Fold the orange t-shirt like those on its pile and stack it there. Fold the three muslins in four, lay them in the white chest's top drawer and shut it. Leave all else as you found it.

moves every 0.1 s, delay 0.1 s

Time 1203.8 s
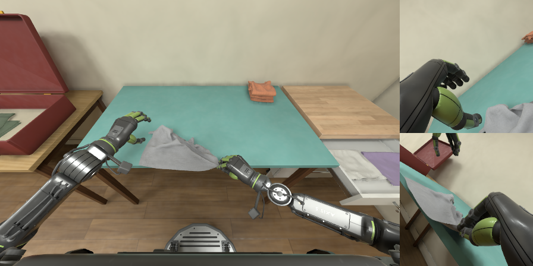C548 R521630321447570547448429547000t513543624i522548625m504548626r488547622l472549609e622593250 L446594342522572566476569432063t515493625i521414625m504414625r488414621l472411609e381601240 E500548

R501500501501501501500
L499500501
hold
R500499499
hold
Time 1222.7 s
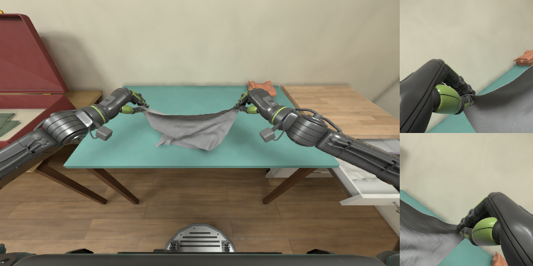C548 R535574354460570560473429565000t513544624i522548625m504548626r488547622l472549609e625569269 L448575354541570558472570435000t514461625i522449626m505449626r487453621l473451610e370573256 E500548

hold
hold
hold
hold
R501499498 L500498498
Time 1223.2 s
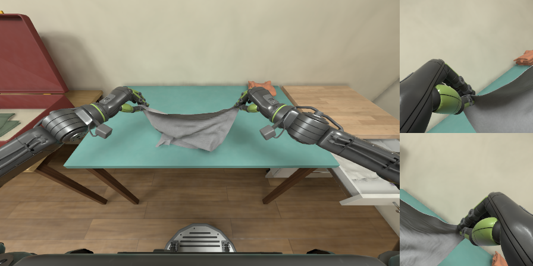C548 R535574354460570559473429565000t513544624i522548625m504548626r488547622l472549609e625569269 L448574354541570558471570435000t514461625i522449626m505449626r487453621l473451610e370572256 E500548

L501498497
L501498497
R500498498
hold
hold
